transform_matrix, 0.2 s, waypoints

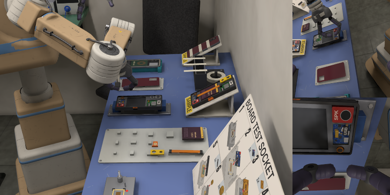R 300 -204 72, 11 37 -92, -92 39 5, 13, tips 0 -16 130, 0 14 131. L 297 66 301, -10 -74 -67, -83 43 -35, 126, tips 0 75 146, 0 -74 147. Base. Camera -22 -1456 800, 27 81 -51, 93 -35 -6
right matrix: -0.382 -0.918 0.109 0.300 -0.843 0.395 0.365 -0.204 -0.378 0.047 -0.925 0.072; gripper: 0.013; thumb: 0.000 -0.016 0.130; index: 0.000 0.014 0.131
left matrix: -0.542 -0.834 -0.100 0.297 -0.522 0.428 -0.738 0.066 0.658 -0.348 -0.668 0.301; gripper: 0.126; thumb: 0.000 0.075 0.146; index: 0.000 -0.074 0.147
base: 0.000 0.000 0.000

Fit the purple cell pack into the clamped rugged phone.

right matrix: -0.382 -0.918 0.109 0.300 -0.843 0.395 0.365 -0.204 -0.378 0.048 -0.925 0.072; gripper: 0.066; thumb: 0.000 -0.051 0.148; index: 0.000 0.050 0.149
left matrix: -0.543 -0.834 -0.099 0.297 -0.522 0.427 -0.738 0.066 0.658 -0.349 -0.667 0.301
